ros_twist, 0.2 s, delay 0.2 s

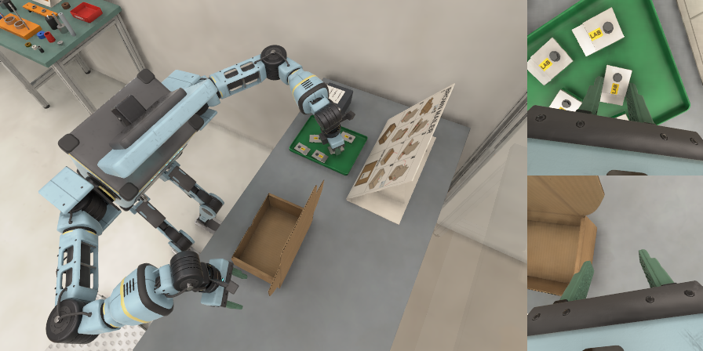R 604 -181 948, 43 23 -88, 45 -89 -1, 70. L 574 464 841, 16 20 -97, 78 -63 0, 36. Base. Camera 814 -254 1864, -34 39 -86, 82 56 -7

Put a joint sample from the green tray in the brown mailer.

right_twist: {linear: {x: 0.000, y: 0.000, z: 0.000}, angular: {x: 0.00, y: 0.00, z: 0.00}}
right_gripper: {position: 0.070}
left_twist: {linear: {x: -0.014, y: -0.189, z: 0.073}, angular: {x: -0.01, y: -0.01, z: -0.41}}
left_gripper: {position: 0.000}
cmd_vel: {linear: {x: 0.000, y: 0.000}, angular: {z: 0.00}}
